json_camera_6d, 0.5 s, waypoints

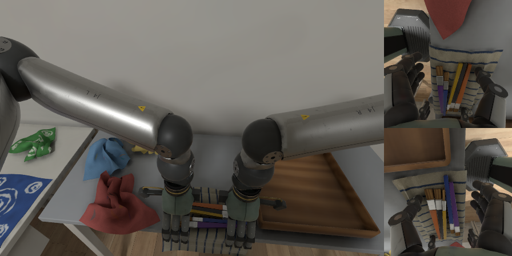R 121 257 519, 0 77 63, -11 63 -77, 100, tips 0 -62 144, 23 56 147, 0 56 147, -23 56 147. L -35 248 530, -1 77 64, 10 -63 77, 105, tips 0 65 144, 23 -58 147, 0 -58 147, -23 -58 147. Base. Camera 551, 0 -76 -65
{"right": {"position": [0.121, 0.257, 0.519], "rotation": [0.994, 0.069, -0.082, -0.107, 0.631, -0.768], "gripper": 0.100, "thumb": [0.000, -0.062, 0.144], "index": [0.023, 0.056, 0.147], "middle": [0.000, 0.056, 0.147], "ring": [-0.023, 0.056, 0.147]}, "left": {"position": [-0.035, 0.248, 0.530], "rotation": [-0.995, -0.071, 0.072, 0.101, -0.633, 0.768], "gripper": 0.105, "thumb": [0.000, 0.065, 0.144], "index": [0.023, -0.058, 0.147], "middle": [0.000, -0.058, 0.147], "ring": [-0.023, -0.058, 0.147]}, "base": [0.000, 0.000, 0.000]}

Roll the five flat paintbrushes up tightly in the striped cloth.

{"right": {"position": [0.120, 0.263, 0.515], "rotation": [0.994, 0.069, -0.082, -0.107, 0.627, -0.772], "gripper": 0.105, "thumb": [0.000, -0.065, 0.144], "index": [0.023, 0.057, 0.147], "middle": [0.000, 0.057, 0.147], "ring": [-0.023, 0.057, 0.147]}, "left": {"position": [-0.035, 0.253, 0.526], "rotation": [-0.995, -0.071, 0.073, 0.102, -0.624, 0.774], "gripper": 0.108, "thumb": [0.000, 0.066, 0.144], "index": [0.023, -0.058, 0.147], "middle": [0.000, -0.059, 0.147], "ring": [-0.023, -0.058, 0.147]}, "base": [0.000, 0.000, 0.000]}
